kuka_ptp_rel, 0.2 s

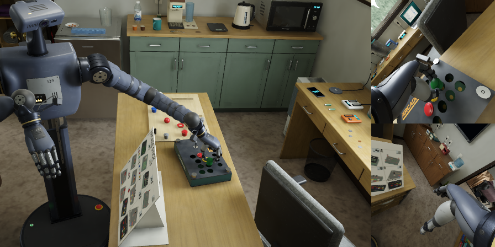R joints 85 29 -70 116 59 -94 65, 500 -34 352, 0 0 -100, 97 26 0, 96, tips 15 -12 123, 21 106 124, 4 106 125, -13 107 122, -28 104 102. L joints -17 50 27 93 25 -70 49, 388 658 93, 0 0 -100, -50 -86 0, 28, tips 15 -25 124, 24 -68 125, 6 -67 125, -10 -43 56, -22 -42 50. Torso joints 769. Base. Camera 1470 -32 1130, -74 38 -55, 41 91 7

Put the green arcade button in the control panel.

R: PTP_REL {A1 0.01, A2 0.04, A3 0.03, A4 0.12, A5 0.02, A6 -0.05, A7 0.06}
L: PTP_REL {A1 -0.32, A2 -0.61, A3 -0.17, A4 -0.02, A5 -0.53, A6 0.62, A7 0.17}
L: GRIP(12.5)
